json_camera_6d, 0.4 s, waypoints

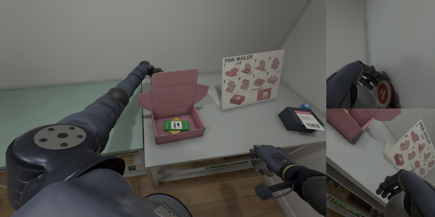R 350 203 456, 25 57 78, -7 -80 60, 29, tips 15 25 124, 21 69 125, 4 69 125, -12 70 121, -27 72 109. L -29 -201 929, -12 31 94, -93 30 -22, 51, tips 14 -13 125, 20 -79 126, 4 -78 126, -12 -75 121, -27 -77 109. Base. Head 36 48. Camera 1372, 0 -67 -74
{"right": {"position": [0.350, 0.203, 0.456], "rotation": [-0.965, 0.208, 0.161, -0.073, -0.798, 0.598], "gripper": 0.029, "thumb": [0.015, 0.025, 0.124], "index": [0.021, 0.069, 0.125], "middle": [0.004, 0.069, 0.125], "ring": [-0.012, 0.070, 0.121], "little": [-0.027, 0.072, 0.109]}, "left": {"position": [-0.029, -0.201, 0.929], "rotation": [0.356, 0.900, -0.251, -0.926, 0.305, -0.222], "gripper": 0.051, "thumb": [0.014, -0.013, 0.125], "index": [0.020, -0.079, 0.126], "middle": [0.004, -0.078, 0.126], "ring": [-0.012, -0.075, 0.121], "little": [-0.027, -0.077, 0.109]}, "base": [0.000, 0.000, 0.000], "head": [0.628, 0.839]}

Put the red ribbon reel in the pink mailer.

{"right": {"position": [0.350, 0.202, 0.456], "rotation": [-0.965, 0.209, 0.161, -0.073, -0.798, 0.599], "gripper": 0.029, "thumb": [0.015, 0.025, 0.124], "index": [0.021, 0.069, 0.125], "middle": [0.004, 0.070, 0.125], "ring": [-0.012, 0.071, 0.121], "little": [-0.027, 0.072, 0.109]}, "left": {"position": [-0.030, -0.199, 0.932], "rotation": [0.354, 0.900, -0.255, -0.926, 0.301, -0.226], "gripper": 0.033, "thumb": [0.018, -0.049, 0.115], "index": [0.020, -0.058, 0.121], "middle": [0.004, -0.065, 0.122], "ring": [-0.012, -0.072, 0.121], "little": [-0.027, -0.074, 0.109]}, "base": [0.000, 0.000, 0.000], "head": [0.628, 0.839]}
